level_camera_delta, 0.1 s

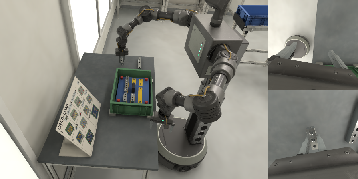R -63 1035 1472, 0 100 1, 98 0 17, 24. L 209 984 709, 0 100 0, -98 0 20, 110. Base. Camera 1096, 3 68 73, 100 -5 0

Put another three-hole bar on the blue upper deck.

R501497496500500500476 L500500500 B500500500
